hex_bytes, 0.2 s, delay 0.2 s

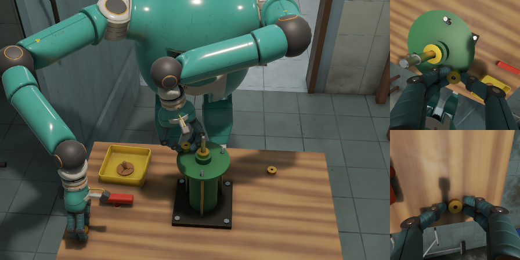R -297 1028 754, -1 99 -15, -8 -15 -99, 33, tips 0 -25 146, 12 25 147, -12 24 147. L -31 849 875, 15 99 4, -95 16 -26, 15, tips 0 17 144, 12 -15 145, -12 -16 146. Base. Camera 1049, 0 67 74, 100 1 0

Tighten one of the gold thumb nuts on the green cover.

800800800800800800BD48008008008008008008008008007EE7FE8018018E4D45FFF8007BF7CD8008337DA8008417DA800800800
